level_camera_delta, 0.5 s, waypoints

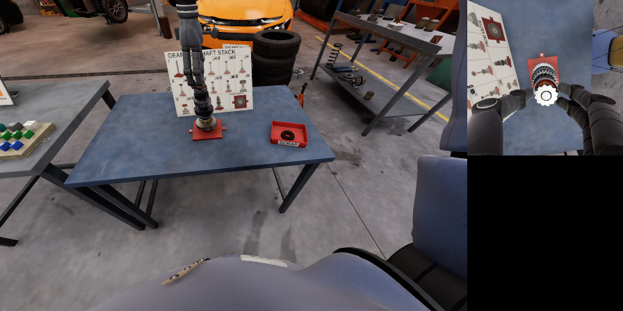R -132 272 595, 0 100 -3, -6 -3 -100, 44, tips 0 -34 176, 15 32 178, -15 33 178. Base. Camera 525, 0 77 63, 100 0 0

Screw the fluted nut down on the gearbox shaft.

R497500499500380500501t500500500i500500500m500500500 B500500500
